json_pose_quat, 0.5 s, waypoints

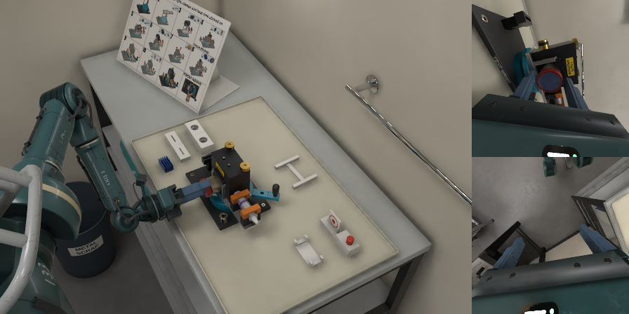R 371 -189 1167, 0 0 -100, 0 100 0, 110. L 358 474 938, 91 41 -1, 19 -40 90, 57. Base. Camera 386 -375 1935, 5 69 -72, 100 -6 0
{"right": {"position": [0.371, -0.189, 1.167], "rotation": [0.000, 0.000, -1.000, 0.000], "gripper": 0.110}, "left": {"position": [0.358, 0.474, 0.938], "rotation": [0.237, 0.510, 0.494, 0.664], "gripper": 0.057}, "base": [0.000, 0.000, 0.000]}

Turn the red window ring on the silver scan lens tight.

{"left": {"position": [0.358, 0.474, 0.937], "rotation": [0.267, 0.487, 0.517, 0.651], "gripper": 0.015}}
